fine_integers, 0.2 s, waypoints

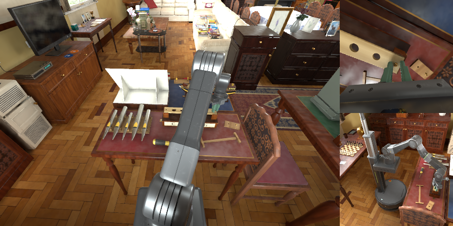R 667 -297 120, 0 0 -100, 44 -90 0, 18. Base. Head 0 43. Camera -84 -1 796, 73 0 -68, 0 -100 0
66708,-29715,12015,-30576,-7105,4,1789,0,0,0,2,7513

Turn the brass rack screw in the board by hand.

66696,-29702,11912,-27813,-14529,20,1789,10,-5,-2,0,7513
